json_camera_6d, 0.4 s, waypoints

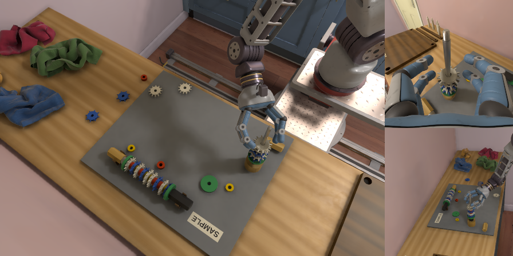R 192 35 715, 18 98 -6, -98 18 -6, 59, tips 18 -37 146, 18 37 146, -18 37 147, -18 -37 147. Base. Camera 853, -4 -47 -88
{"arm": {"position": [0.192, 0.035, 0.715], "rotation": [0.051, -0.075, -0.996, -0.981, 0.180, -0.064], "gripper": 0.059, "thumb": [0.018, -0.037, 0.146], "index": [0.018, 0.037, 0.146], "middle": [-0.018, 0.037, 0.147], "ring": [-0.018, -0.037, 0.147]}, "base": [0.000, 0.000, 0.000]}

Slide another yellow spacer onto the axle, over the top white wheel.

{"arm": {"position": [0.181, 0.002, 0.728], "rotation": [0.055, -0.077, -0.996, -0.980, 0.188, -0.068], "gripper": 0.058, "thumb": [0.018, -0.037, 0.147], "index": [0.018, 0.037, 0.147], "middle": [-0.018, 0.036, 0.147], "ring": [-0.018, -0.036, 0.147]}, "base": [0.000, 0.000, 0.000]}
